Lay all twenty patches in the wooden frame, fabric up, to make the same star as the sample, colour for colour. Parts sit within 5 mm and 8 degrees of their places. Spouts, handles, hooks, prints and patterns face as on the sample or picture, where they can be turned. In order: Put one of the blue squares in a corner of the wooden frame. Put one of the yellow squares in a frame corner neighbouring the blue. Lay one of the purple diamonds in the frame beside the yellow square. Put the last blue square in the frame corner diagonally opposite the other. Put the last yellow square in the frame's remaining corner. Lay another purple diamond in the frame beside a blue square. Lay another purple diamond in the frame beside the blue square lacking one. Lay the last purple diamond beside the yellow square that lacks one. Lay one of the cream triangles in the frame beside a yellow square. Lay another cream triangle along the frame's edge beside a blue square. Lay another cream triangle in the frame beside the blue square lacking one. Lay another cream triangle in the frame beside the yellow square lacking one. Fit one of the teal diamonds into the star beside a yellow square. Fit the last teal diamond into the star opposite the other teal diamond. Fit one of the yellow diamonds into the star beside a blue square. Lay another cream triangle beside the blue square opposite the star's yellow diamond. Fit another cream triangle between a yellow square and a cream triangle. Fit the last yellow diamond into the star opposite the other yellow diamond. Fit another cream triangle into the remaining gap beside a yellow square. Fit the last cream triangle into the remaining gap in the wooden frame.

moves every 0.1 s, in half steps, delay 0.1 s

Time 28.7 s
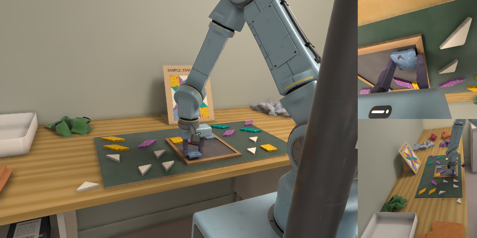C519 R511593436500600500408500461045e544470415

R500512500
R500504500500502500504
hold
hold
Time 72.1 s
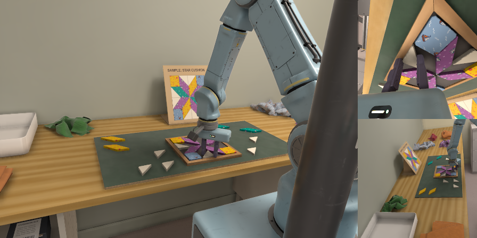C519 R527595442500600499408500538030e547469416

hold
R500494500
R500486500500500500503
R504478502
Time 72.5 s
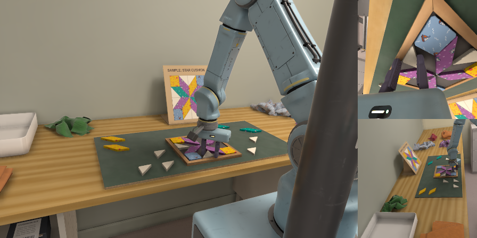C519 R527595442500600499408500539034e547469416

R511472504
R533474513500498500500
R559480525
R589488538500498500500e571496511
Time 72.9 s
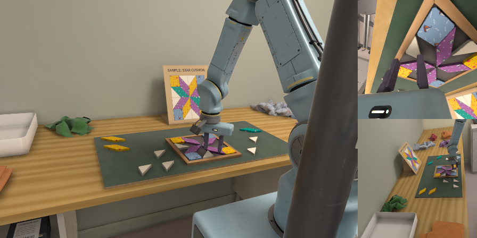C519 R530589443500600500408500538037e552466413

R608496543e583502517
R615504545500498500500e583508520
R610508545
R587512534
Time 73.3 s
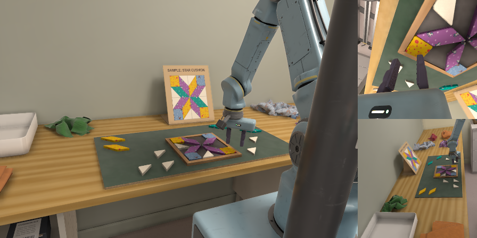C519 R552588452500600499407500537037e569466416

R559514525
R533516513
R511514504
R503510500
